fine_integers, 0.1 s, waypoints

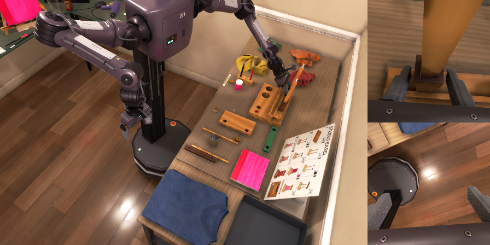R 322 -400 1148, 0 0 -100, 0 -100 0, 110. L 588 551 904, 67 18 -72, 26 -97 0, 50. Base. Camera 865 -723 2000, -41 45 -80, 71 70 3
32161,-40032,114755,-31399,-62,6,11000,58772,55132,90448,-28033,-3651,-11260,5045,0,0,0

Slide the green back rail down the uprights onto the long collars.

32157,-39984,114773,-31421,-2,15,11000,56891,54868,92197,-28085,-3678,-11204,5045,-2,1,0
